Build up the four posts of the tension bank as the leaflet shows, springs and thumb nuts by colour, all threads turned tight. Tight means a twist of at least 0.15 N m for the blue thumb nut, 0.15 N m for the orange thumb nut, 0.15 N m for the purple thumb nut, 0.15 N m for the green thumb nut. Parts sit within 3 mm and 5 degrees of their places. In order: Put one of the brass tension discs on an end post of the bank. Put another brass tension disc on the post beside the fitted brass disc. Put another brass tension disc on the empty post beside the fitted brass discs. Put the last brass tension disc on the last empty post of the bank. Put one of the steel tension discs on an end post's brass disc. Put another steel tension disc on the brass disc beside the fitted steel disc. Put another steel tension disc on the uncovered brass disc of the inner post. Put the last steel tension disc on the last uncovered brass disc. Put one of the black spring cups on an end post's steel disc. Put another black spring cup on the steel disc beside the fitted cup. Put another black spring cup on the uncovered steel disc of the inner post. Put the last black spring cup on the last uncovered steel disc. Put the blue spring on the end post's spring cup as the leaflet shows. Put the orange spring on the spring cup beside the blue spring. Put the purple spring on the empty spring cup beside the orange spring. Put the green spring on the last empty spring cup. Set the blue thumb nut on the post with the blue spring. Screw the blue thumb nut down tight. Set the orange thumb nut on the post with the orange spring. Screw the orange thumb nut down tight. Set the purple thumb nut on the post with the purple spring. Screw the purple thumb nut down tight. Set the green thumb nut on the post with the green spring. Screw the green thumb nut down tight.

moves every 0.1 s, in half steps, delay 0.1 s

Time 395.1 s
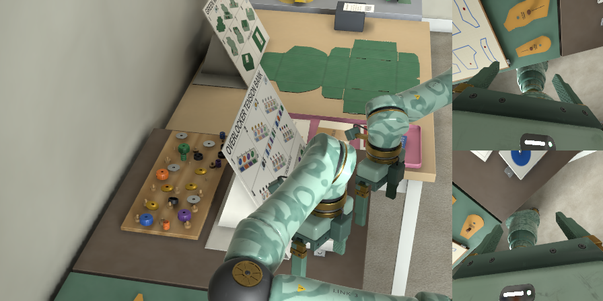C532 R572733562500600499565501576110e637669591 L535716498500600500565500576110e501673434

hold
R501496499 L501496499
R501488499e501488499 L501488499e504480496
R501476499e503476494 L501478499e507464493
R501466499e504466493 L501466499e510450490
R501460499e506460491 L503460497e511446491
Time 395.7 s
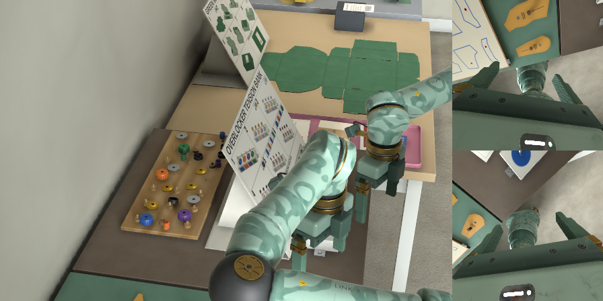C532 R572731562500600499565501576110e638666590 L535714498500600500565500576110e502669433

R501452499501500501500e506452489 L501450499e513440493
R501444499e506444489 L501444499e514436491
R501442499e506446489 L503442500e513436493
R500448500e504452490 L501450499e511444494
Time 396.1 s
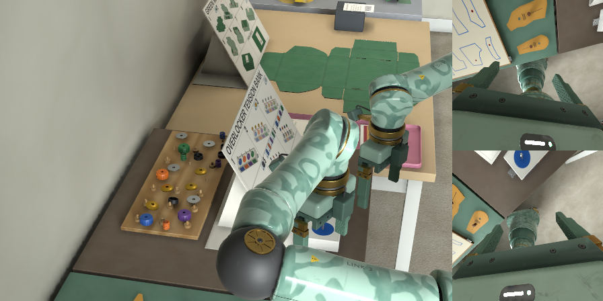C532 R572721562499600500565501576110e639656588 L535704497500600500565500576110e504656432

R500460500e503458491 L500460500e508452494
R500462500e503458491 L500460500e508452494
R500460500e503458491 L500460500e508454497
R503460500e503460494 L501460499e507458496
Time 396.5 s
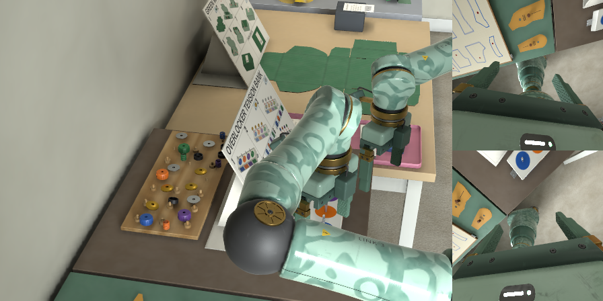C532 R572711562499600500565501576110e639646586 L535694498500600500565500576110e507645430

R501456499e503458494 L501458499e507454496
R500454500e501454493 L500454500e510448496
R500460500e501458493 L500460500e508454497
R500466500e500466494 L500466500e506464497
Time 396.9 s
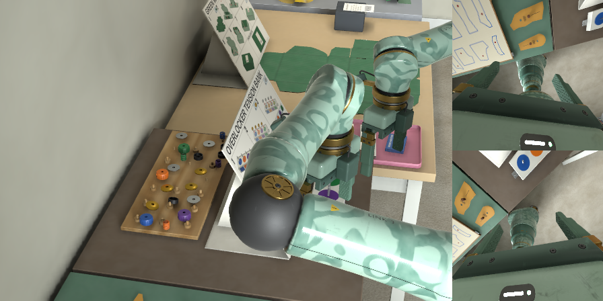C532 R572701562499600500565501576110e640635584 L535684498500600500565500576110e509633430

R500466500e501466496 L500466500e506464497
R500466500e501466496 L501466499e506462497
R501466499e500464494 L501466499e504460496
R501462499e500460494 L501462499e506458497
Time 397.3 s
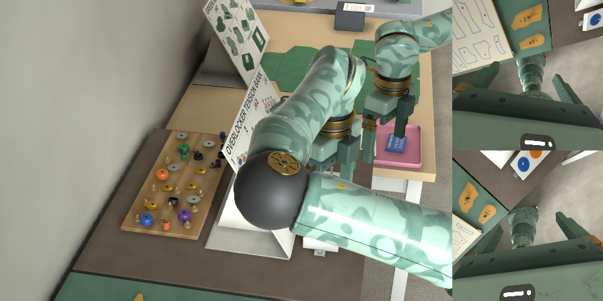C532 R572695562499600500565501576110e640630584 L535678498500600500565500576110e510627429

R501462499e500460494 L500462500e504458499
R500460500e500458494 L500460500e504456499
R500456500499500499500e500456494 L500456500e506452497
R501458499e500458494 L501458499e506454497
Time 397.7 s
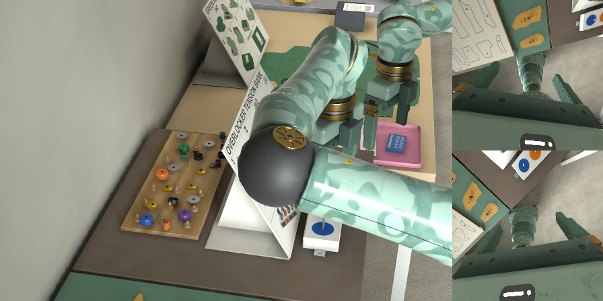C532 R572687562499600500565501576110e640622583 L535670498500600500565500576110e511618429

R501462499e501462496 L501462499e504458499
R500464500e501462499 L501462501e504458499
R500464500e500460497 L501462501e503456500
R501468501e500462497 L500468500e503458500
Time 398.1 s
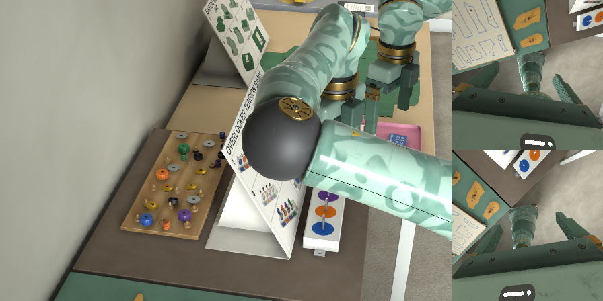C532 R572679562500600499565501576110e640613582 L535662498500600500565500576110e512609428

R501476501e501472499 L501478499e501468499
R501488499 Le501482499
L500496500
hold
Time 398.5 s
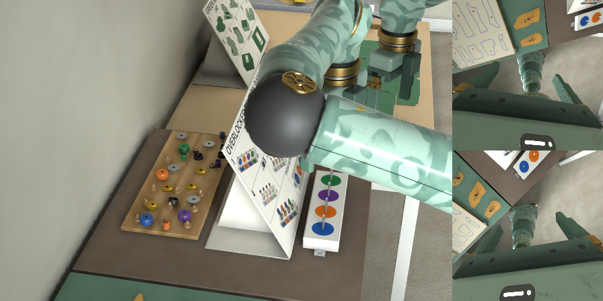C532 R572674562500600499565501576110e640607581 L535658498500600500565500576110e512602428

hold
hold
R500498500
B500497504
B501492511
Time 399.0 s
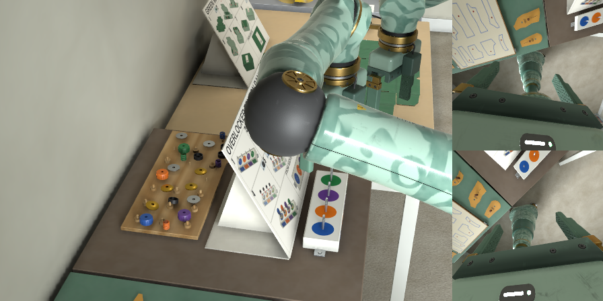C532 R572674562500600499565501576110e640607581 L535657498500600500565500576110e512602428

B502486519
B503481527
B504476534
B505471541
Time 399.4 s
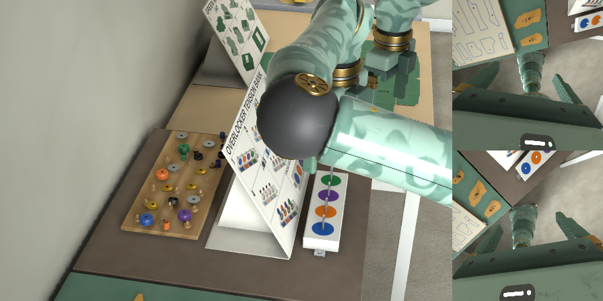C532 R569674563500600499561501579110e637607586 L536657497500600500561500579110e517602427

B506466547
B506461554
B507457560
B509453565
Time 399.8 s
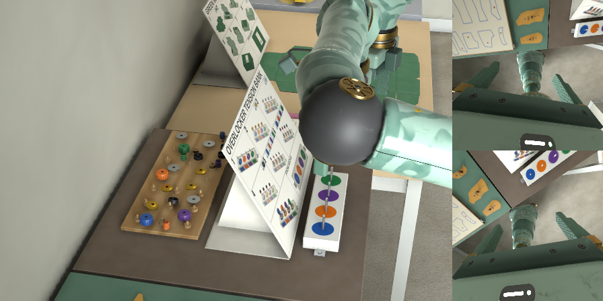C532 R563674566500600499550501587110e627607598 L539657496500600500550500587110e529602424

B510450570
B510447574
B511444578
B512442581
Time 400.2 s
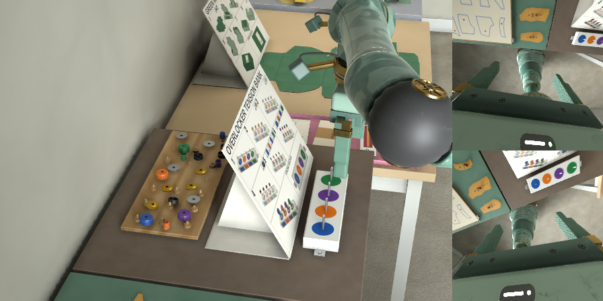C532 R551674569500600499529501596110e603607616 L543657496500600500529500596110e553602423

B512440584
B512439586
B513438587
B513438587
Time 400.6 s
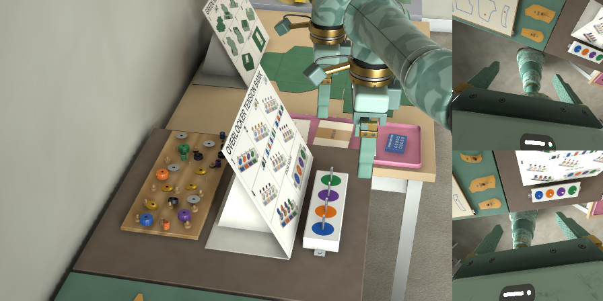C532 R540674570500600499508501600110e584607626 L548657496500600500508500600110e570602427

B513438587
B512439586
B512440584
B512441582
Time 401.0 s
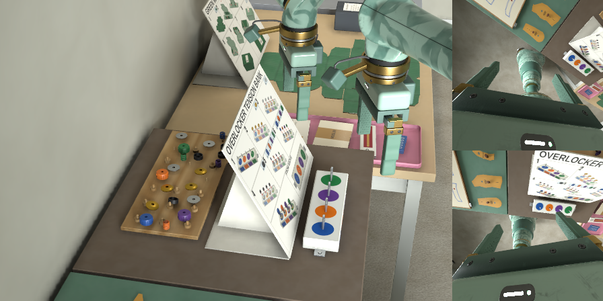C532 R525674566500600499480501598110e548607633 L554657498500600500479500598110e597602439

B511443579
B510446576
B510449572
B509452567
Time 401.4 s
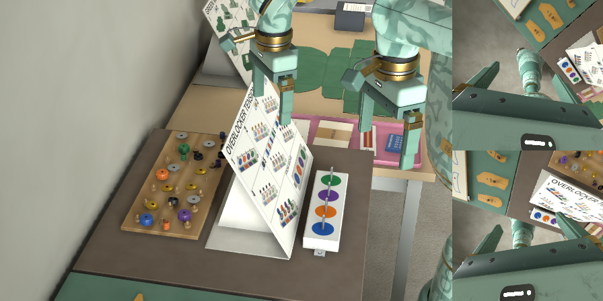C532 R515674562501600499460501592110e528607632 L557657501500600500460500592110e610602450

B508456561
B507460555
B506464549
B505469543
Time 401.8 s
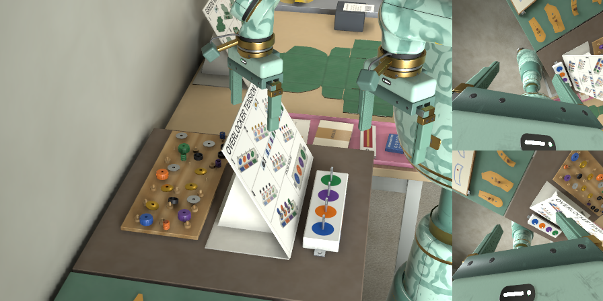C532 R508674556501600500444501583110e507607627 L560657504500600500444500583110e620602463

B504474536
B503480529
B502485522
B502490514
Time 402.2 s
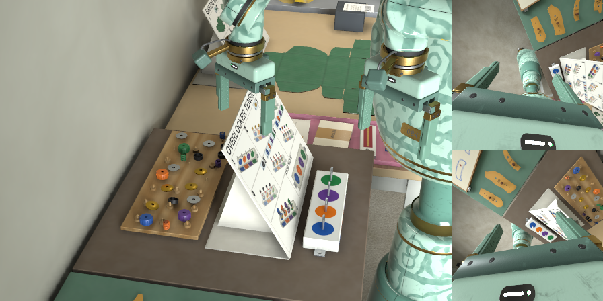C532 R503674552501600500436501577110e496607623 L561657505500600500435500576110e626602472

hold
hold
hold
hold
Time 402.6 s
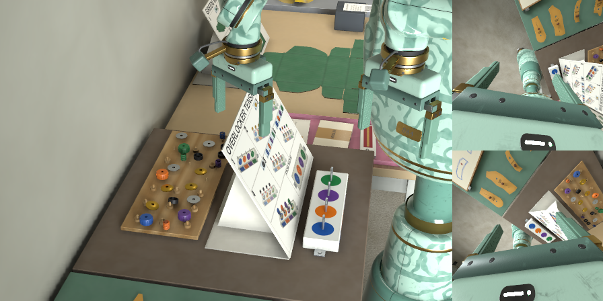C532 R502675550501600500434501575110e493607621 L561657506500600500433500575110e627602473

hold
hold
hold
hold
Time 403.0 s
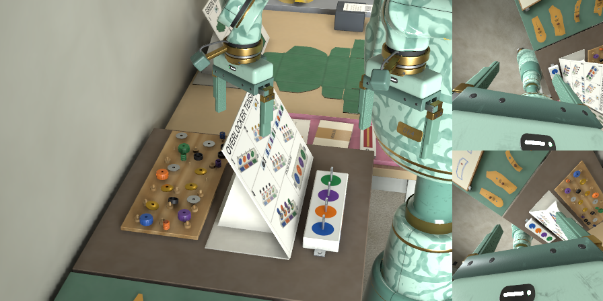C532 R503674550501600500434501575110e493607621 L561657506500600500434500575110e627602473

hold
E494503
E475511
E444525
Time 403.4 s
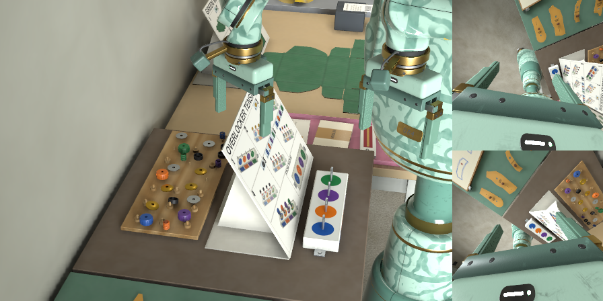C532 R503674550501600500434501575110e493607621 L561657505500600500434500575110e627602473

E409540
E380554
E360563
E354566
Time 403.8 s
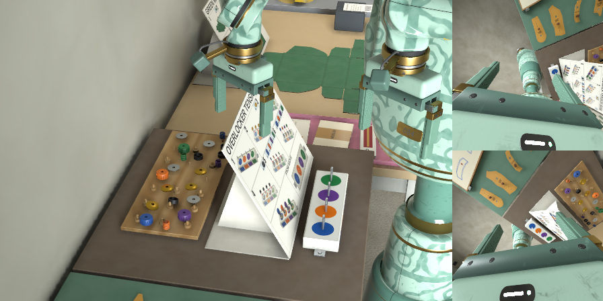C532 R503674550501600500434501575110e493607621 L561657505500600500434500575110e627602473

E360563
E380554
E410540
E446524
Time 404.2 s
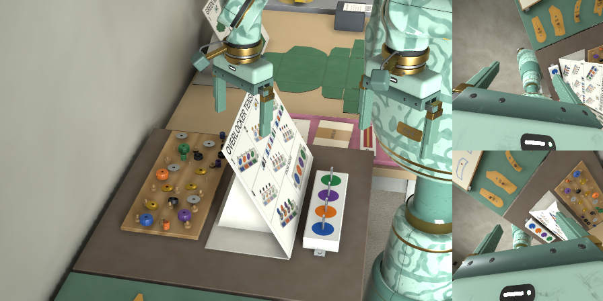C532 R503674550501600500434501575110e493607621 L561657506500600500434500575110e627602473

hold
hold
hold
hold
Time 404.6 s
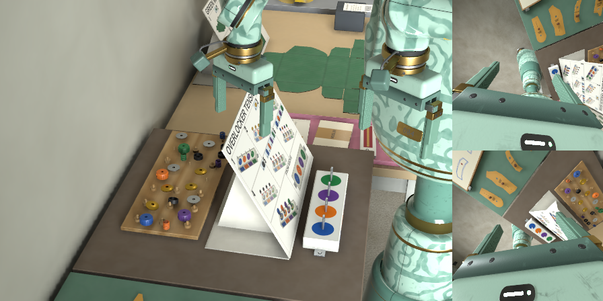C532 R503674550501600500434501575110e493607621 L561657506500600500434500575110e627602473

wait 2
E503498
E522486
E552466
E583446
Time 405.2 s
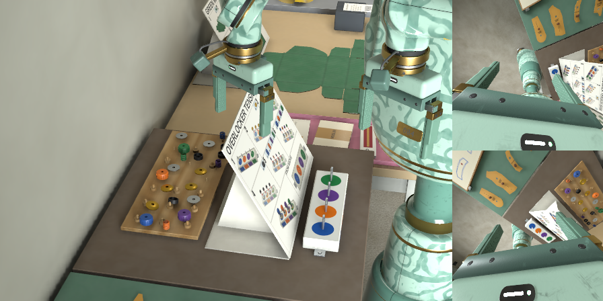C532 R503674550501600500434501575110e493607621 L561657506500600500434500575110e627602473

E600436
E595439
E569456
hold
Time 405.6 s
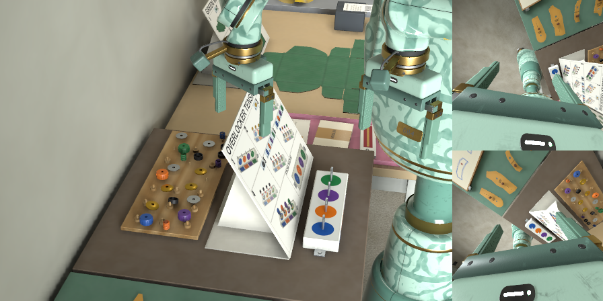C532 R503674550501600500434501575110e493607621 L561657505500600500434500575110e627602473

hold
hold
hold
hold
hold
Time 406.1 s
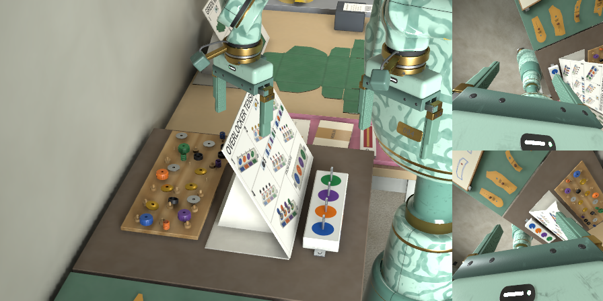C532 R503674550501600500434501575110e493607621 L561657506500600500434500575110e627602473

hold
R502500500
R506500498498502498500
R514500497496506494500
R520500495497512488500e500498502
R529500492495518484500e502492498
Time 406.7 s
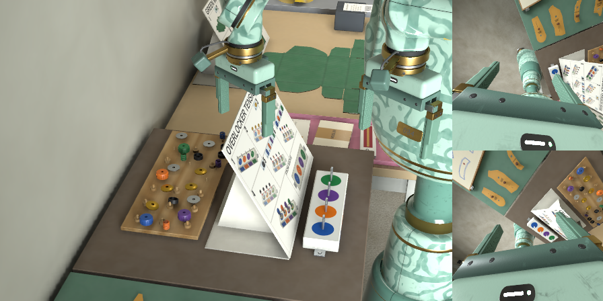C532 R505675550505600498437505578110e493608622 L561657506500600500434500575110e627602473

R537498488493522480500e500498504
R545498485493526476500e498506506
R551494481492532469500e500500504
R557490477492538463500e500498504
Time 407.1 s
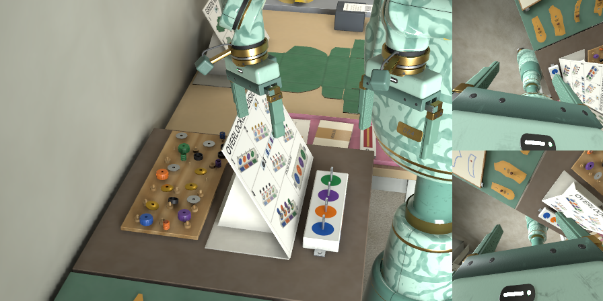C532 R514674546521597491455518588110e493607622 L561657506500600500434500575110e627602473

R562484474494544460500e498504508
R564476468497550454500e498504506
R562468464499556448500e497504510
R559460457501562444500e500498508
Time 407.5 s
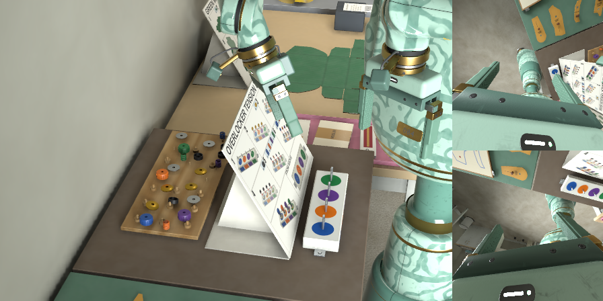C532 R525671541542588479489528595110e493608623 L561657506500600500433500575110e627602473

R553452453506568438500e497504510
R543444447510572432500e497504510
R532438442514576427500e497504510
R516438441519580421500e497506510
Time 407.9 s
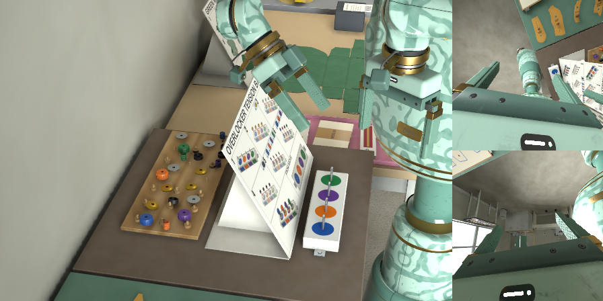C532 R535660530562566457546514587110e492608624 L561657506500600500433500575110e627602473

R496438438525584417500e497504512
R476444438529586412500e497506510
R457452441532586408500e497506510
R441466448536586404500e497504512
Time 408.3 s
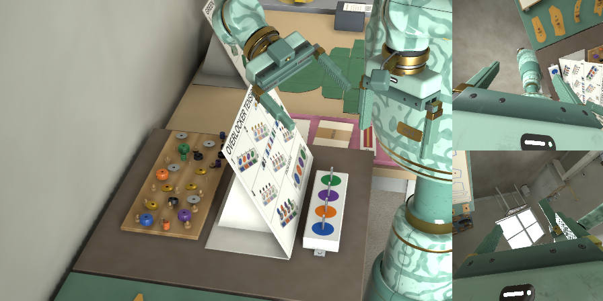C532 R532647516557536426579451537110e492608626 L561657506500600500434500575110e627602473

R424480457538588402500e497504514
R412498467538588402500e497506512
R401518480538590402500
R398536494540590402500
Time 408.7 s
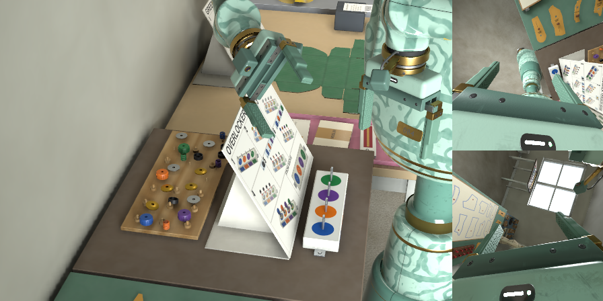C532 R517645509531529409539409484110e492609627 L561657506500600500434500575110e627602473

R401552512540590404500
R410566529540590408500
R423576545539588412500
R438584558539586418500e498508508
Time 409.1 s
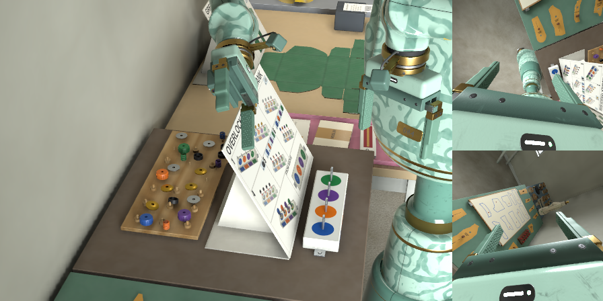C532 R496659514495549413446425461110e492608629 L561657505500600500434500575110e627602473

R454584569539586426500e498510506
R465580580540584432500e498508508
R473574586540580440500e500500502
R483566587539576448500e500500500
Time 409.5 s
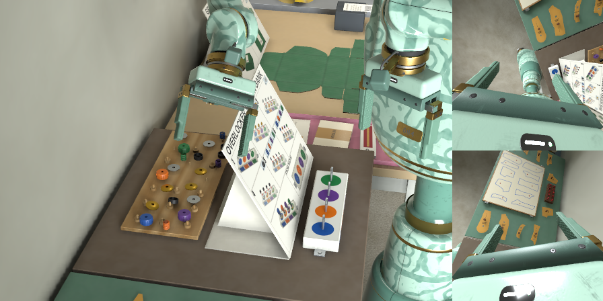C532 R488674527483574435406467488110e491610631 L561657505500600500434500575110e627602473

R495556586541570456500e500502496
R505544584540562462500e500502496
R511534579536556468500e500500498
R518526573534550472500e500498500
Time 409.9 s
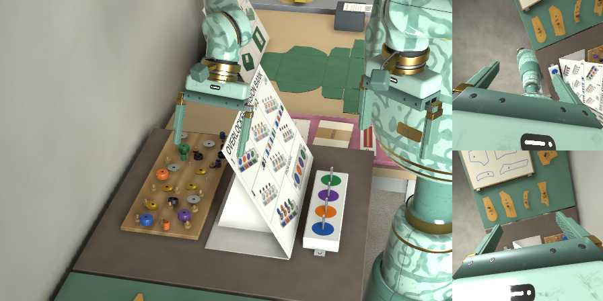C532 R487686546486594470406497534110e491610631 L561657505500600500434500575110e627602473

R520518565532542476500e500500498
R521512557527536482500e500500496
R517508547525528485500e500500496
R516502537521522487500e500500496
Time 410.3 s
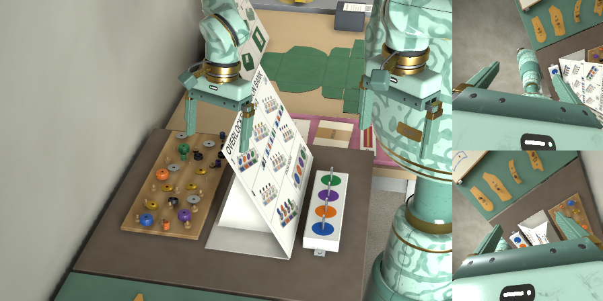C532 R491689558495600492418501558110e491610631 L561657506500600500434500575110e627602473

R512500527515516491500e500500498
R509500519510512495500e500500498
R505500510506506496500
R504500504
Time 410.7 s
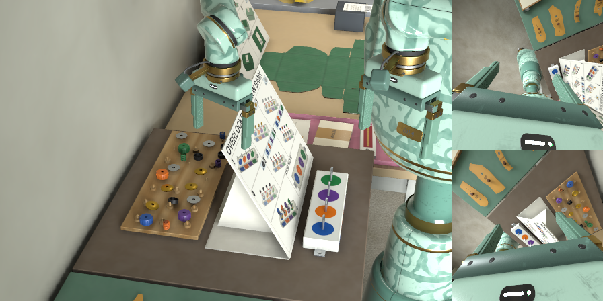C532 R493689562500600500424500565110e491611631 L561657506500600500434500575110e627602473

hold
hold
R485506511500504500460
R468516524500508500460
R447530543500516500460
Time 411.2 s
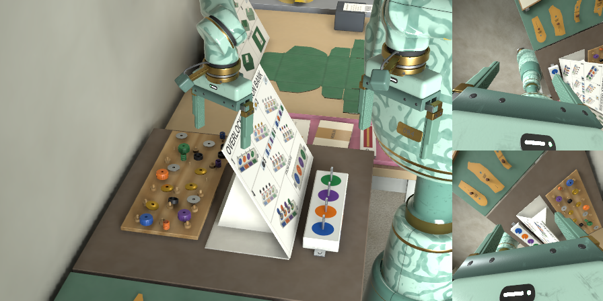C532 R492690563500600500424500565090e491611631 L561657505500600500434500575110e627602473

R432542558498524500469
R430558568500532500500
R433570572500538502500
R441580575500542502500
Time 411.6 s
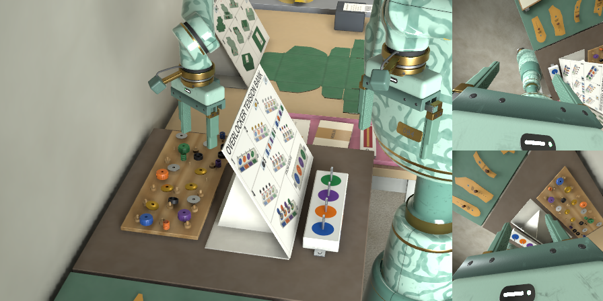C532 R480699574501600500436501577070e490617640 L561657506500600500434500575110e627602473

R445582577500544502500
R447580579500546502500
R447578579500548502500
R447580579498548500500
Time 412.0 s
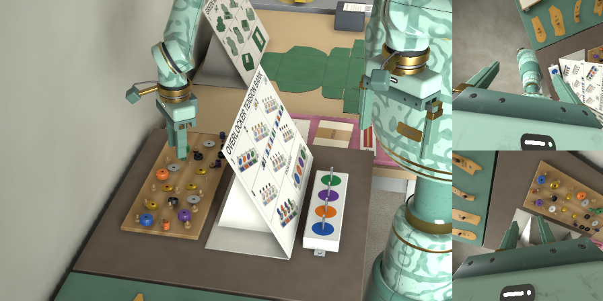C532 R468716589500600500463500593039e491625648 L561657505500600500433500575110e627602473

R449584575498546500500
R454590569500544502500
R458594562500538502500
R467596546500532502500
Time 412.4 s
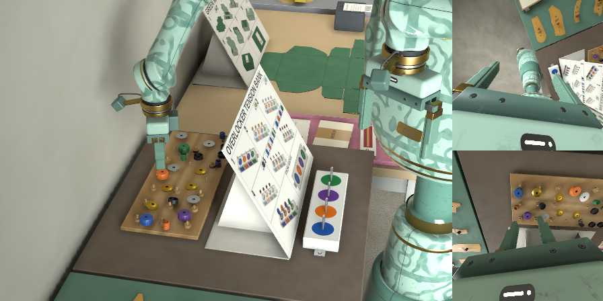C532 R457734605501600500497500600039e492635651 L561657506500600500434500575110e627602473

R478592531500526502500
R489572515500518502500
R496548504500510502500
R500524498
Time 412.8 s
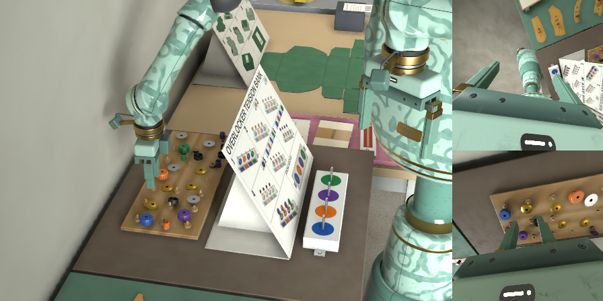C532 R451753613500600500517500599039e494650644 L561657506500600500434500575110e627602473

hold
R500500498498500500500
hold
R502500500500500500500
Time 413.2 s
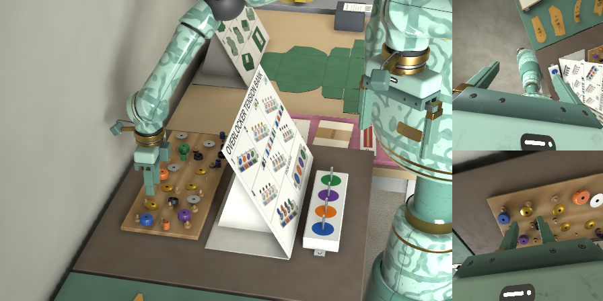C532 R451755613500600500518501598039e494651644 L561657506500600500434500575110e627602473

hold
hold
R500496500
L500506500
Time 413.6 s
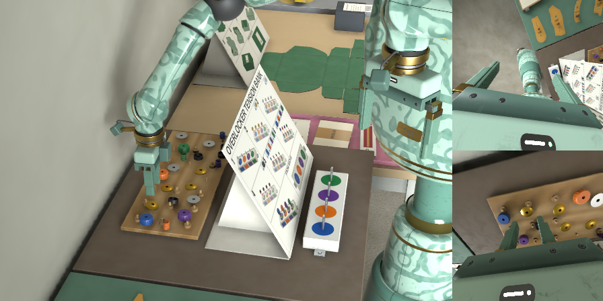C532 R451756613500600500518501598039e494651644 L561657506500600500434500575110e627602473

Re496500508 L500514500e500506502
Re493504514 L502522500e502510502
R500500502e493506516 L502522502e502514502
R500500500e495504510 L500514502e500510502
